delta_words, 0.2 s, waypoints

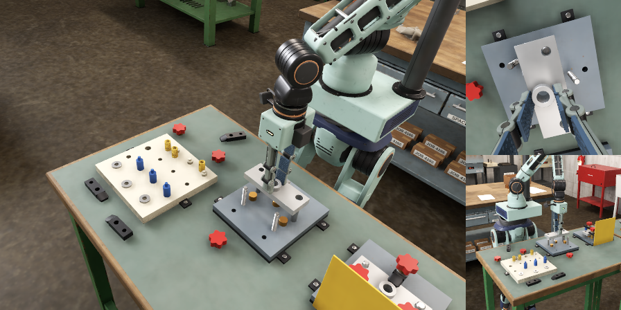R 133 562 587, 0 100 0, 74 0 67, 31. Base. Camera 1543, 4 65 76, 100 -7 0

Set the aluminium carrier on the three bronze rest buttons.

R down 3 tipaway 0 close 31 B500500500
